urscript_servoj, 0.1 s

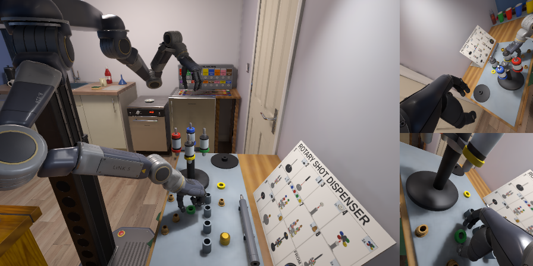R joints 71 54 -124 86 47 -23 5, 434 -200 39, 0 0 -100, 82 58 0, 45, tips 14 17 125, 23 77 125, 6 77 126, -10 40 66, -21 39 60. L joints 64 56 -57 122 67 -95 5, 411 201 373, 0 0 -100, -83 56 0, 44, tips 15 -17 124, 24 -76 125, 6 -76 125, -10 -40 66, -22 -39 59. Torso joints 789. Base. Camera 485 -734 565, -3 91 -42, 100 4 0
servoj([1.2419, 0.9503, -2.1720, 1.5074, 0.8267, -0.4037, 0.0816]) # right
rq_move(134) # right
set_thumb([0.014, 0.017, 0.125]) # right
set_index([0.023, 0.077, 0.125]) # right
set_middle([0.006, 0.077, 0.126]) # right
set_ring([-0.010, 0.040, 0.066]) # right
set_little([-0.021, 0.039, 0.060]) # right
servoj([1.1145, 0.9786, -1.0035, 2.1374, 1.1761, -1.6644, 0.0869]) # left
rq_move(139) # left
set_thumb([0.015, -0.017, 0.124]) # left
set_index([0.024, -0.076, 0.125]) # left
set_middle([0.006, -0.076, 0.125]) # left
set_ring([-0.010, -0.040, 0.066]) # left
set_little([-0.022, -0.039, 0.059]) # left
set_torso([0.789])
set_base([0.000, 0.000, 0.0000])

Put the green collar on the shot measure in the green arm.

servoj([1.2296, 0.9304, -2.1829, 1.4642, 0.8292, -0.3733, 0.0687]) # right
rq_move(133) # right
set_index([0.023, 0.076, 0.125]) # right
set_little([-0.021, -0.039, 0.058]) # left
